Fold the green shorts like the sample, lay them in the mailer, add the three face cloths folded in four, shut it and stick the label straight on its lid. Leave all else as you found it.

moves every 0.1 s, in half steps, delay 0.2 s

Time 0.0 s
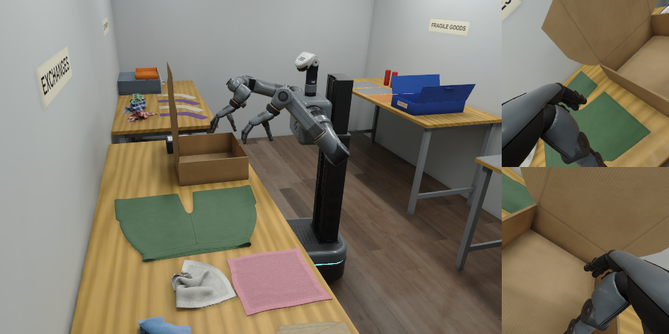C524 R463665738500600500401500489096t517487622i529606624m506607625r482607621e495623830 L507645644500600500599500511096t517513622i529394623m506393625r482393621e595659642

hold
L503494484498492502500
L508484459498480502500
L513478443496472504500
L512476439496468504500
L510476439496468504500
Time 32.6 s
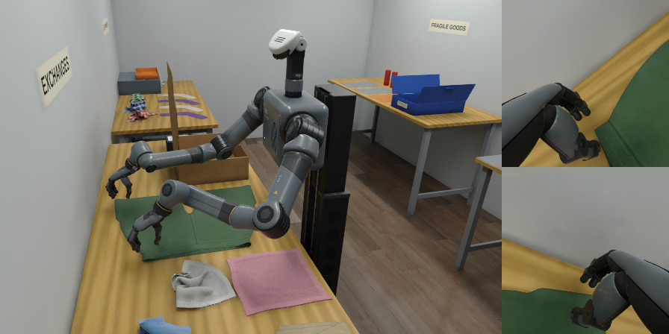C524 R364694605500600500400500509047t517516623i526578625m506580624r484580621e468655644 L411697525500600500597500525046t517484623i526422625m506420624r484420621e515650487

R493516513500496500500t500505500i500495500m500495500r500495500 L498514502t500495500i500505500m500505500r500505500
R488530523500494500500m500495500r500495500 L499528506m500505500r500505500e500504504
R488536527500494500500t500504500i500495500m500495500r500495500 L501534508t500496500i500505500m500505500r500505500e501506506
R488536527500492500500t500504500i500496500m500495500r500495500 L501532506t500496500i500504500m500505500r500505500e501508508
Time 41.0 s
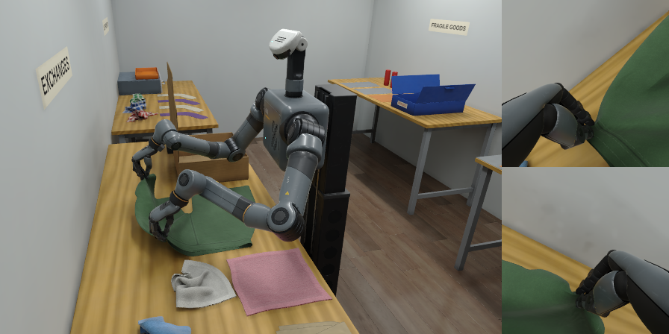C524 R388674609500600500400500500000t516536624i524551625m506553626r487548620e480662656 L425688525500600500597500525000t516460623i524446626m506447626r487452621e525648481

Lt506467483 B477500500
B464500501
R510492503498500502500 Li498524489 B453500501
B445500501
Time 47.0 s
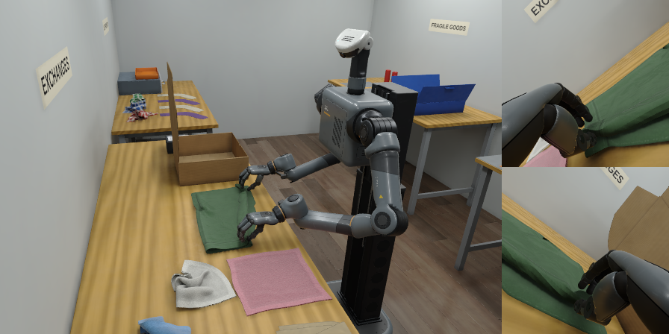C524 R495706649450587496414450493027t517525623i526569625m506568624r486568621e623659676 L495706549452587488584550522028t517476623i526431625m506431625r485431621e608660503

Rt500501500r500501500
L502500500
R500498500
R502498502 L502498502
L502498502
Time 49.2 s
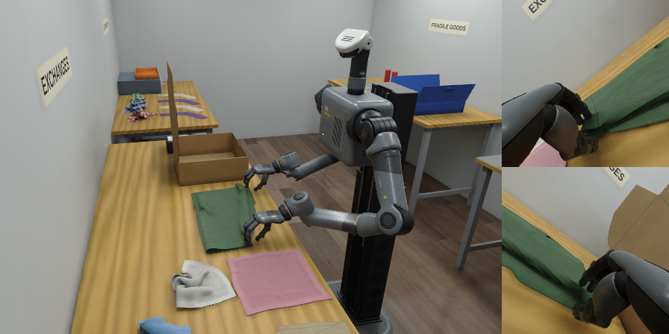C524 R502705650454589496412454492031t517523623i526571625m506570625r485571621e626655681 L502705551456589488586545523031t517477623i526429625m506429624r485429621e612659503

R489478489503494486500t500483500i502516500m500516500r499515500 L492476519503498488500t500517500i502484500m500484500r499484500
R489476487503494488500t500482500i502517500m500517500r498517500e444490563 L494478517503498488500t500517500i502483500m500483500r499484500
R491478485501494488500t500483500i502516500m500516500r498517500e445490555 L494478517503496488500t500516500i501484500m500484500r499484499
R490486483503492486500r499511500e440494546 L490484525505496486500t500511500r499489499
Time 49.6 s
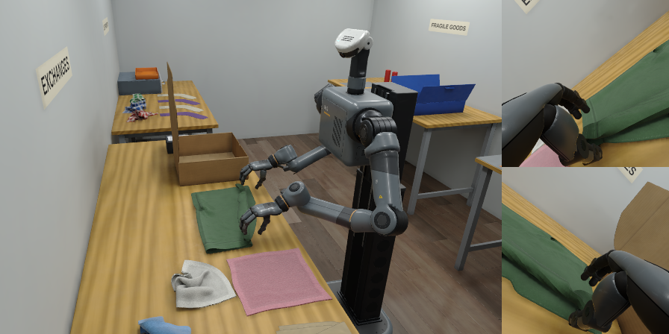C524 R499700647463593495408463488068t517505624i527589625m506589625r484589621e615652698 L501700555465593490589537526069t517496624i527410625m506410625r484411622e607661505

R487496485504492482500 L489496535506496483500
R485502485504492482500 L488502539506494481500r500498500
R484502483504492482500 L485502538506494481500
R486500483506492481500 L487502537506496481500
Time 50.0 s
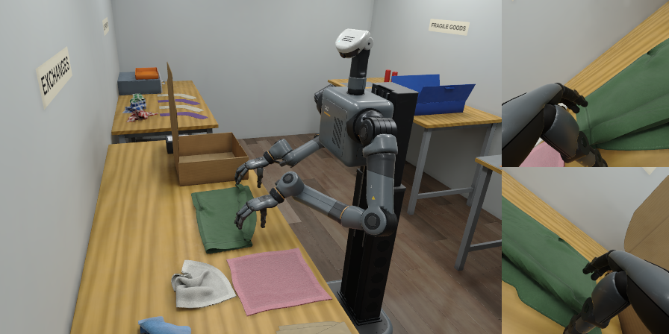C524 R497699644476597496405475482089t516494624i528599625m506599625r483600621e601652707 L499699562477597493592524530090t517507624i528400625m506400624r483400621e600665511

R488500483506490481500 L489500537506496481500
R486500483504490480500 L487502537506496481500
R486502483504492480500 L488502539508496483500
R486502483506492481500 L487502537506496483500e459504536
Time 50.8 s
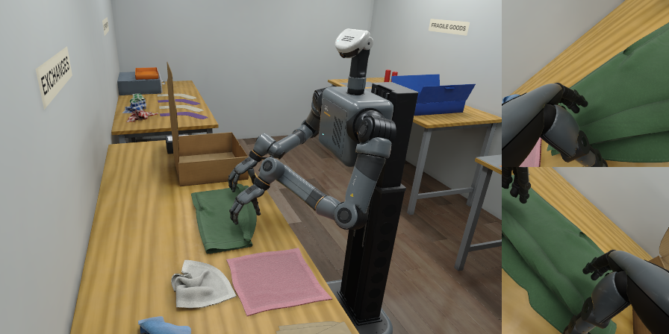C524 R492700637505600502405506468089t517494624i528599625m506600625r483600621e573652710 L495700579505600502592494538090t517507624i528400625m506400624r483400621e582670529

R498518496 L499518506
R502522500 L502520500
R502522500 L502522498
R500522500 L500522500
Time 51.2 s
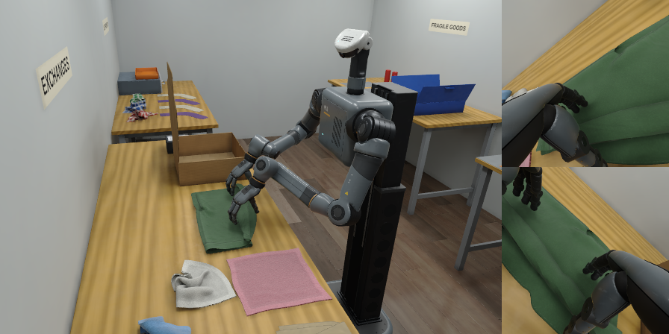C524 R491703635510599504407511466089t517494624i528599625m506600625r483600621e570653709 L494703582510599504592489538090t517507624i528400625m506400624r483400621e581670532

R498520500 L500522500
R500514500 L500514500
hold
hold
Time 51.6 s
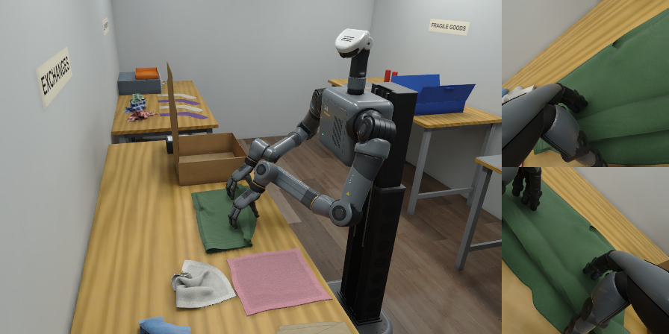C524 R491707636510599504407511466089t517494624i528599625m506600625r483600621e571654708 L494707582510599504592489538090t517507624i528400625m506400624r483400621e582670532

hold
hold
R506502501 L504500502
R512504503 L508502501
R516504504 L508502503
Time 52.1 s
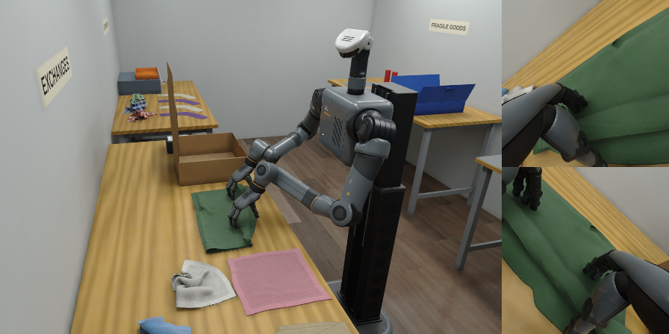C524 R491707636510599504406511466089t517494624i528599625m506600625r483600621e571654708 L494707582510599504592489538090t517507624i528400625m506400624r483400621e582670532

R517502506 L509500505
R515502507 L513500507
R514500505 L517502506
R516500504 L519502506
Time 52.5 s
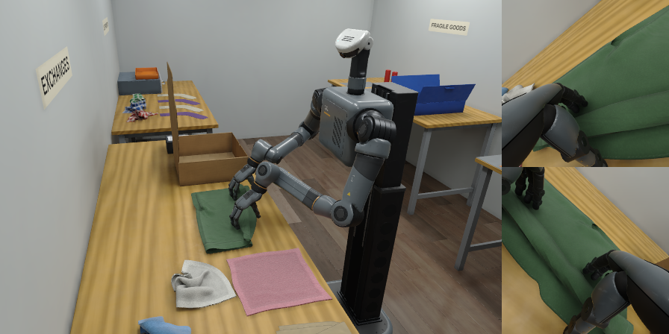C524 R495708637510599504406511466089t517494624i528599625m506600625r483600621e574653709 L496707583510599504592489538090t517507624i528400625m506400624r483400621e583671532

R517500506 L519500506
R515500507 L517498506
R515500507 L517500508
R514500505 L517502508
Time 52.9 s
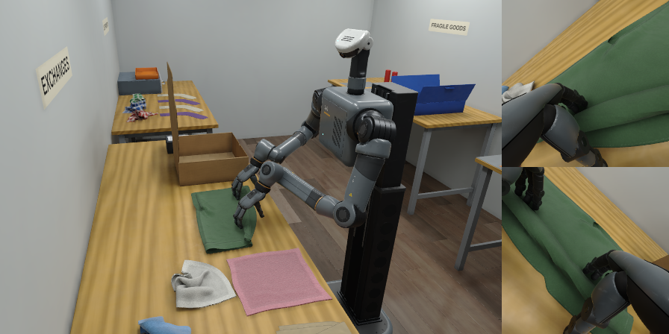C524 R498708638510599504407511466089t517494624i528599625m506600625r483600621e578652710 L500708585510599504592489538090t517507624i528400625m506400624r483400621e586671532

R516500504 L519500508e506500495
R517500506500502500500 L519498506
R515500507 L517500506
R514500505 L517502506
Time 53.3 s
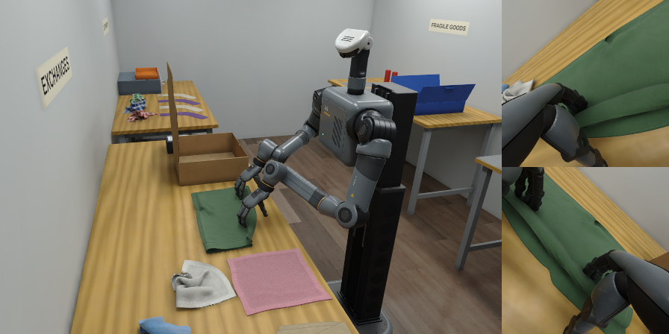C524 R502708639510599504406510466089t517494624i528599625m506600625r483600621e581650712 L504708586510599504592489538090t517507624i528400625m506400624r483400621e588672531

R514500505 L517500506
L511500505
hold
R500500500
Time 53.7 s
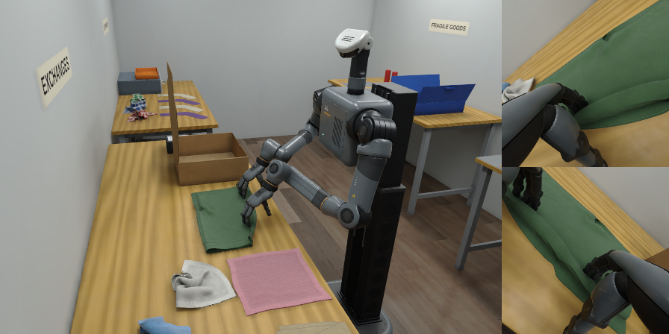C524 R505708640510599504406510467089t517494624i528599625m506600625r483600621e584649712 L507708588510599504592489538090t517507624i528400625m506400624r483400621e590672532

hold
hold
hold
hold
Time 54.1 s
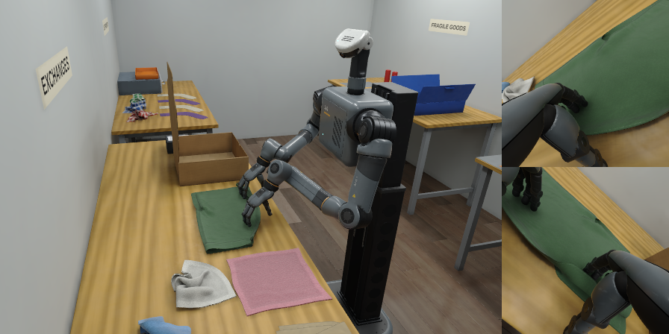C524 R505708640510599504406511467089t517494624i528599625m506600625r483600621e584649712 L508708588510599504592489538090t517507624i528400625m506400624r483400621e590672532

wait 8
R498488500t500501500i500499500m500499500r500498500 L500488480
R496476498t500507500i499494500m500493500r500495500e489490509 L500478460
R496470496t500505500i500497500m500500499 L500474452
R494472497500498500500t500508501i500497501m500498500r500496500 L497478450
R491474491498486502500t500499500i500500499m500498500 L497488446500506500500
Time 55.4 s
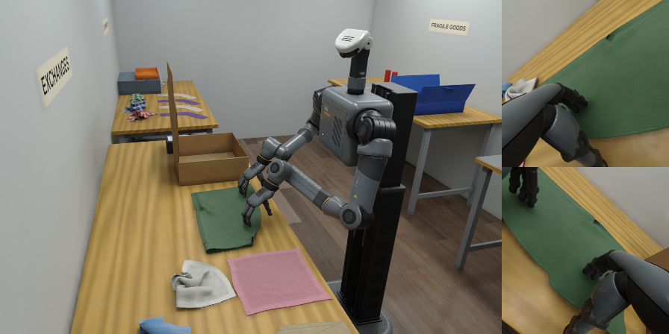C524 R504705640510599504406510467081t517498624i528595625m506596625r483596621e582648714 L507705582510599504592489538090t517507624i528400625m506400624r483400621e591671528

R487476485497476506500t500501499i500498499m500495500r500495500 L497498442500510500500
R484476481495470509500m500495500 L496502438498512500500
R486476479495470509500t500502499i500496500m500496500 L496502438500512500500e517480450
R486478479495470509500t500505501i500495501 L494502438500512500500
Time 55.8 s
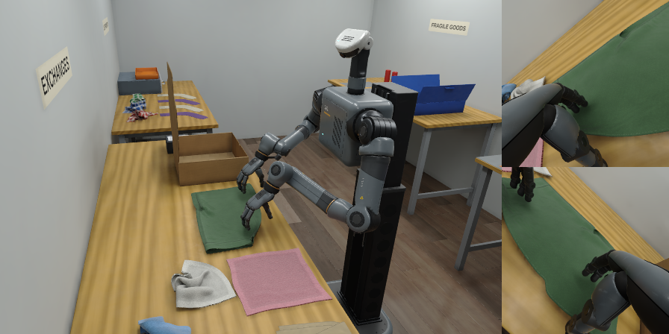C524 R502699638506600503411507455076t517501624i528594625m506593625r483592621e577644716 L507703570510599504594489534090t517507624i528400625m506400624r483400621e596669519

R484478479495470509500t501518500i499488500m500494499 L496504440500512500500
R486482479496468504500t500501500i500499500m500499500 L502516452
R490488477498466500500m500501500 L507524465
R494494480500468500500 L514518483
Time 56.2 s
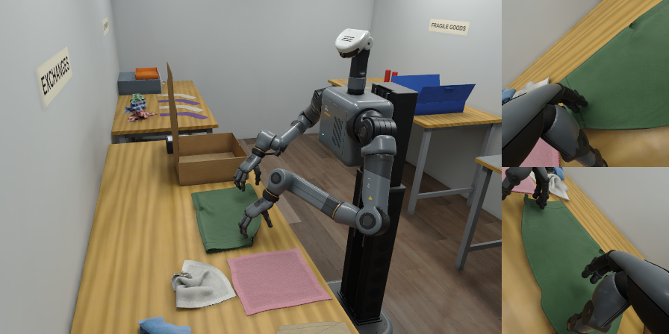C524 R498694633500600500424500435058t517512624i527585625m506588624r484590621e570639719 L506704557510599503596489525090t517507624i528400625m506400624r483400621e600665510

R497496486500472500500t500496500 L522508498
R497498488500474500500 L525504508
R497500488500474500500t500499500 L525504510
R499502490500476500500 L523504506
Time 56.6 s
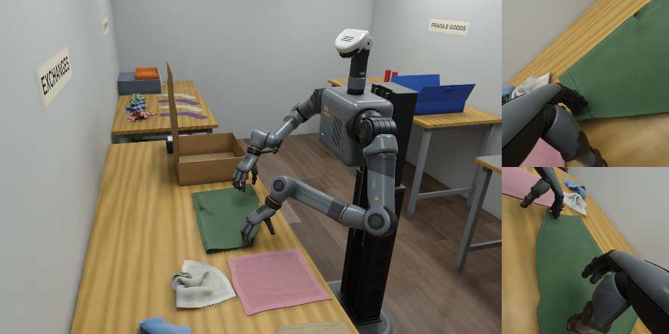C524 R497693629500600500441500419069t517504624i527589625m506590624r484590621e562634720 L509707554510599503596489525090t517507624i528400625m506400624r483400621e605664509

R501502490498480500500 L520502504
R501502490500482500500 L520502504
R499500492500482500500 L521502506
R501502492500482500500 L519500506
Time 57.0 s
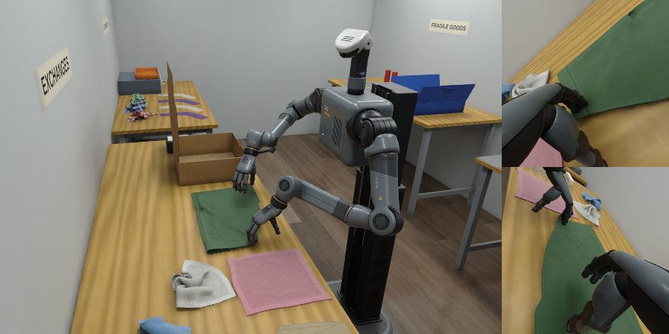C524 R496694626500600500456500410069t517504624i527589625m506590624r484590621e557631720 L514708555510599503596489525090t517507624i528400625m506400624r483400621e609664509

R501502490500482500500 L519502506
R501502490500482500500 L518502504
R501502490500482500500 L518502504
R501502492500482500500 L521500506
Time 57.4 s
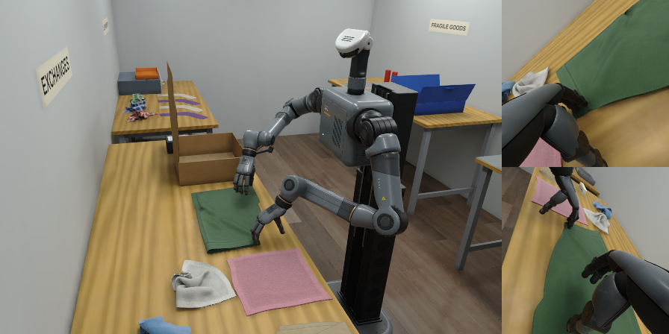C524 R496694624500600500469500405069t517504624i527589625m506590624r484590621e552630719 L518708556510599503596489525090t517507624i528400625m506400624r483400621e612663509

R501502492500482500500 L519496506
R501500490500484500500 L512480503e503494492
R499500490500484500500 L508460501
R499500490500484500500 L506450501
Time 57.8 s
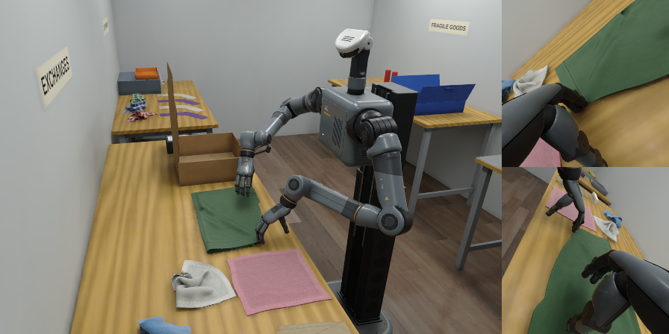C524 R497694622500600500483500401069t517504624i527589625m506590624r484590621e549630717 L522707557510599503596489525090t517507624i528400625m506400624r483400621e615663508

R501500492500486498500 L504454502
R502500496500492500500 L502472502
R500500498
L500498500
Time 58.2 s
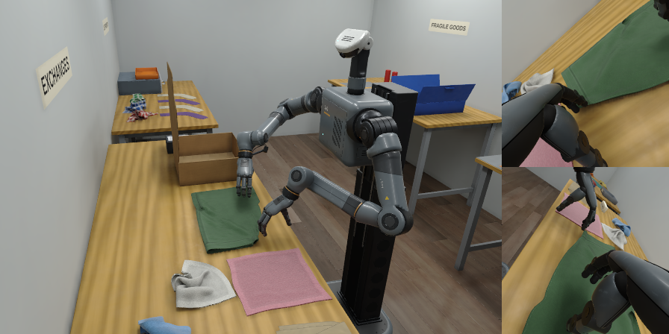C524 R497694620500600500494500400069t517504624i527589625m506590624r484590621e546630715 L524697557510599503596490525090t517507624i528400625m506400624r483400621e614662508

hold
L496498502500502500500t500498500i500503500m500503500r500503500
R500500498500498500500 L475496512500514502500t500492500i499508500m500505500r500505500
R502502496500496500500 L450496525500524502500t500491500i500504500m500505500r500505500
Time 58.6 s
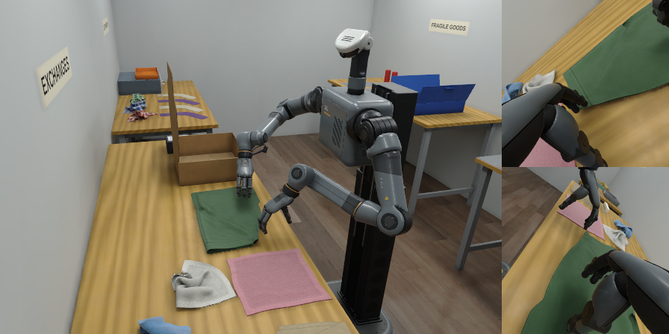C524 R497694620500600500494500400069t517504624i527589625m506590624r484590621e546630715 L524697558510599503596489525090t517507624i528400625m506400624r483400621e613662508

R499504494500494500500 L438496530500528504500t500497499i500504499m500505500r500505500
R499504494500494498500 L438494530500530504500t500497500i500504500m500505500r500505500
R502504496500496500500 L440492528500528504500t500497500i500503500m500502500
R502504496500496500500 L440492530502528504500t500488500i500506500m500504500
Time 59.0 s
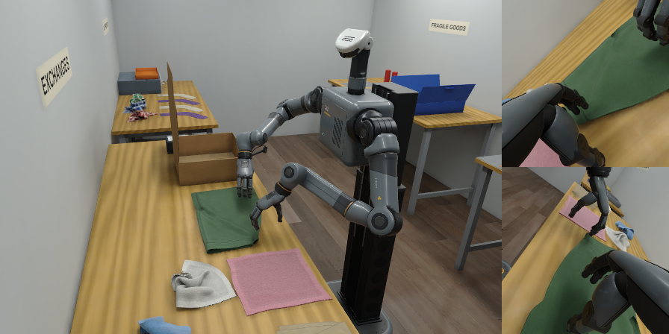C524 R497695619500600500498500400069t517504624i527589625m506590624r484590621e545631714 L513696563509600501599491507075t517499624i528408625m506407624r483407621e601663508

R501502494500494500500 L440492530503530506500t500499500i500501500m500501500
R501502494500494500500 L440492528503528506500m500501500
R501504494500496500500 L440494530502528504500i500498500e440486500
R502504496500496500500 L440492530500528504500
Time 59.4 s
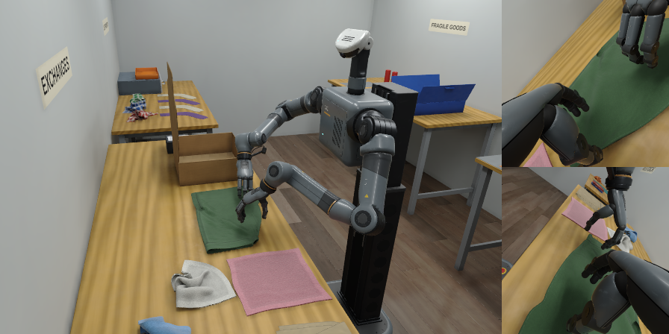C524 R497696618500600500501500400069t517504624i527589625m506590624r484590621e544632713 L500694570506600500599495485065t517493624i527412625m506410624r483409621e588662509

R500502496500494500500 L440492528500528504500
R499502494500494500500 L440492530503530506500
R501504494500494500500 L440494530503530506500
R501504494 L442496527500528504500
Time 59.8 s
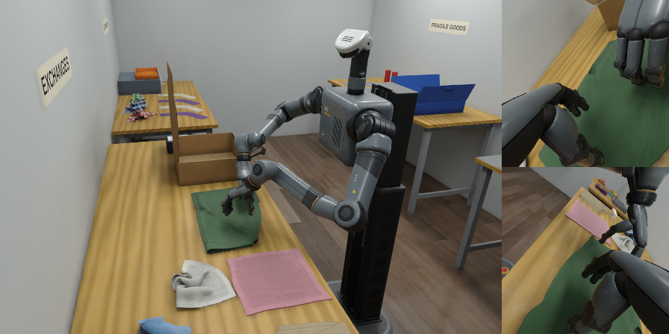C524 R497696617500600500505500400069t517504624i527589625m506590624r484590621e542633712 L486693576503600499593497464069t517496624i527411625m506410624r483409621e574658510

R502504496500496500500 L452502529500528502500
R502506496500494500500 L465508529502530502500
R502508496500494500500 L468512527502532502500
R502508496500494500500 L470514527502532500500
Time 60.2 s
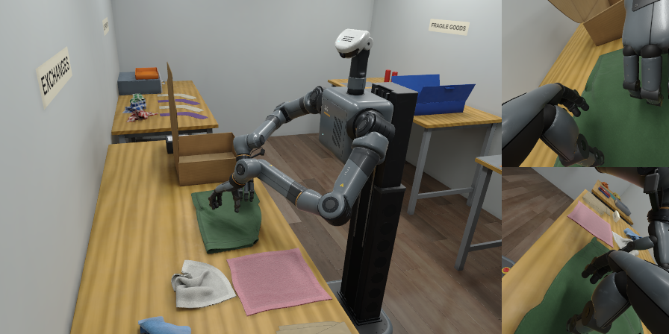C524 R497697616500600500509500400069t517504624i527589625m506590624r484590621e541634711 L475693583501600499582499443069t517496624i527410625m506410624r483409621e563653513

R500506496500494500500 L470514527500530500500
R499506494500496500500 L469514529500530500500
R501506494500496500500 L469514529502532500500
R502508496500494500500 L469514529502532500500
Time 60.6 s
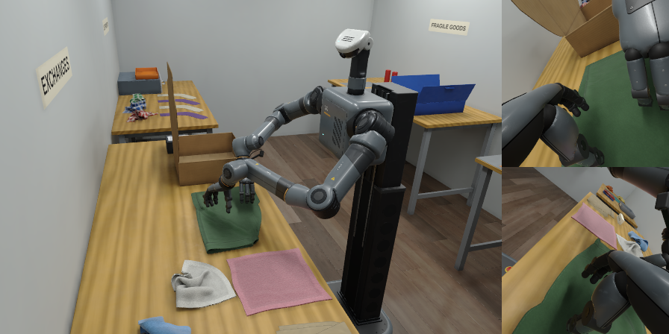C524 R497699615500600500514500401069t517504624i527589625m506590624r484590621e540635709 L468696589501600499566499425069t517496624i527410625m506410624r483409621e554649518

R502508496500494500500 L468514527500530502500
R500508496500496500500 L468514527500530502500
R500506496500496500500 L469514529500532500500
R502506496500494500500 L470512527500530500500
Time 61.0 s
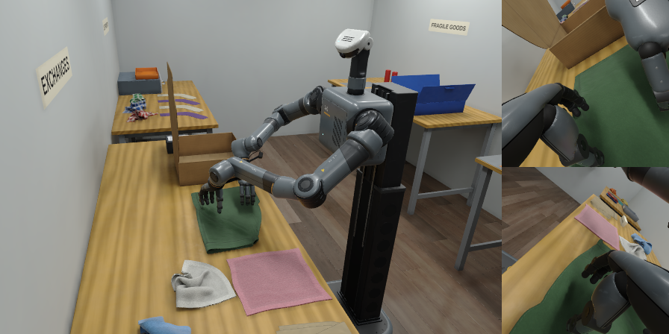C524 R497701614500600500517500402069t517504624i527589625m506590624r484590621e539636708 L461700596500600500546500411069t517496624i527410625m506410624r483409621e544643528

L484506518500518502500
hold
hold
hold
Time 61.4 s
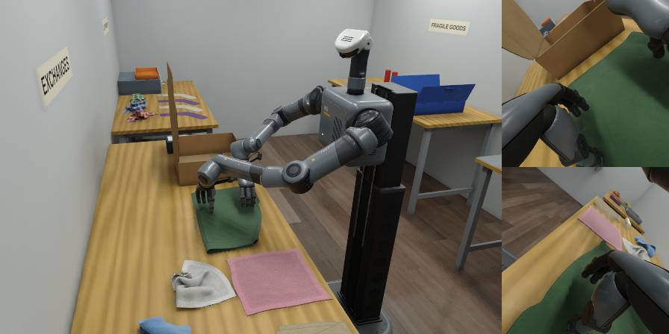C524 R497702613501600500520500402069t517504624i527589625m506590624r484590621e539637707 L456702601500600500530500405069t517496624i527410625m506410624r483409621e539639537

hold
hold
R498512500 L498512500
R498524498500498500500 L500524500500502500500
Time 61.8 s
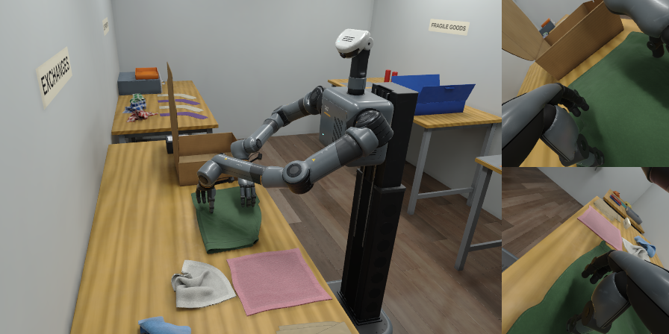C524 R498702613500600500520500402069t517504624i527589625m506590624r484590621e539637707 L456702601500600500530500405069t517496624i527410625m506410624r483409621e539639537

R498528496 L500528500
R498526496500498500500 L500528500500502500500
R498520498 L500520502
R500514500 L500512500
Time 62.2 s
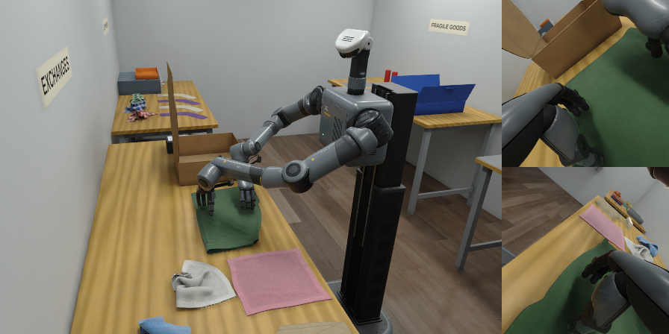C524 R497707613501600500521500402069t517504624i527589625m506590624r484590621e539639705 L456707601500600500529500404069t517496624i527410625m506410624r483409621e539640540

R502510500 L500508500
R502510500 L500510500
R500512500 L500512500
R498510500 L500510500
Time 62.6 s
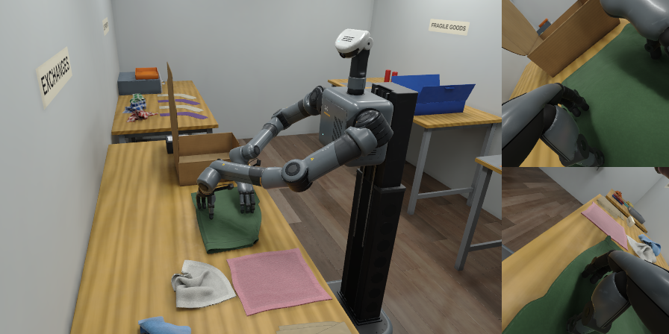C524 R497710613501600500522500402070t517504624i527589625m506590624r484590621e539641704 L456710601500600500529500404069t517496624i527410625m506410624r483409621e539640542

R500508500
R500508500500500500500i500501500 L500510498500500498500i500499500m500499501
hold
Rt500501500m500501501
